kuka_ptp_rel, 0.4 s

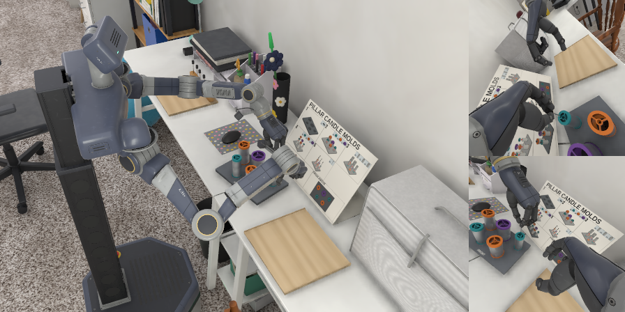R joints 55 65 -58 78 81 -81 -14, 554 -268 202, -13 22 -97, 87 50 0, 48, tips 15 15 124, 24 78 125, 7 79 125, -10 40 66, -22 40 59. L joints 3 73 -64 59 74 -63 -22, 588 -106 186, 7 -4 -100, -37 93 -6, 4, tips 15 -36 124, 24 -54 125, 7 -57 126, -10 -43 56, -21 -40 53. Torso joints 521. Base. Camera -19 -1336 1323, 26 72 -65, 94 -35 -1

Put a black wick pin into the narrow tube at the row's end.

R: PTP_REL {A1 0.00, A2 0.07, A3 0.04, A4 0.03, A5 0.04, A6 -0.06, A7 0.06}
R: GRIP(47.6)
L: PTP_REL {A1 0.08, A2 -3.88, A3 -2.34, A4 -1.50, A5 -0.64, A6 4.58, A7 -2.22}
L: GRIP(0.0)
